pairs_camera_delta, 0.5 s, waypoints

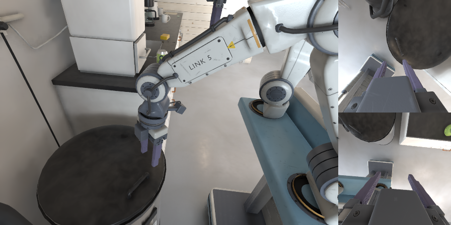R 162 -300 654, -6 79 61, 10 -60 79, 80. L -58 126 511, -12 77 63, -62 -55 56, 46. Camera 1404, 5 -79 -61

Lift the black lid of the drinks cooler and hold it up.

R: position x=+0 y=+0 z=+0 | L: position x=-53 y=+92 z=+93 rotation rx=+2.2 ry=-13.1 rz=-8.0 grip=-4
